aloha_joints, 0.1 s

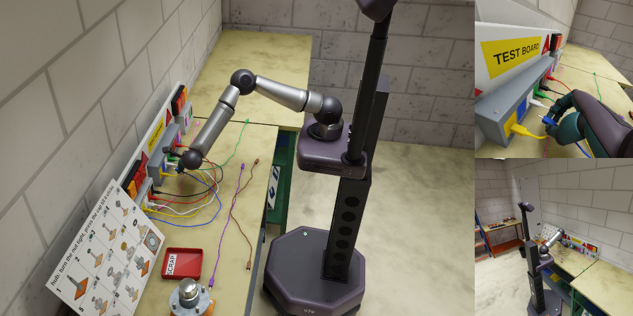R joints -12 71 41 73 91 -87 -9, 624 193 924, 42 -8 -90, 5 -99 11, 8, tips 15 35 124, 24 58 126, 6 58 125, -10 42 56, -22 42 51. Torso joints 768. Base. Camera 63 1468 2070, 19 -76 -62, -97 -24 0
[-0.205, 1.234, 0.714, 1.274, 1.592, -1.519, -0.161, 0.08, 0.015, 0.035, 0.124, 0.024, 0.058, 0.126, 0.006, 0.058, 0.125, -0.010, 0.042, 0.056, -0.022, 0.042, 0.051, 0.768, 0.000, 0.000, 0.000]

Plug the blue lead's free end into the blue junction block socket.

[-0.214, 1.264, 0.699, 1.226, 1.568, -1.496, -0.185, 0.00, 0.017, 0.052, 0.118, 0.022, 0.048, 0.122, 0.005, 0.050, 0.121, -0.011, 0.042, 0.056, -0.021, 0.041, 0.051, 0.769, 0.000, 0.000, 0.000]
